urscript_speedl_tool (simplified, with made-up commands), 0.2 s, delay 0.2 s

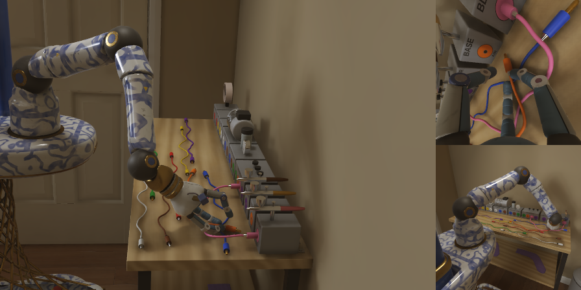R 43 640 1152, 75 64 15, -64 76 -11, 23, tips 0 -32 146, 14 3 148, -11 5 146. Base. Camera 660, 2 35 94, 100 -6 0

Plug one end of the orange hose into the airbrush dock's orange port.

speedl(in_tool([0.000, 0.000, 0.000, 0.00, 0.00, 0.00]), a=5)
rq_move(213)
set_thumb([0.000, 0.000, 0.000])
set_index([0.000, 0.000, 0.000])
set_middle([0.000, 0.000, 0.000])
set_base([0.000, 0.000, 0.00])
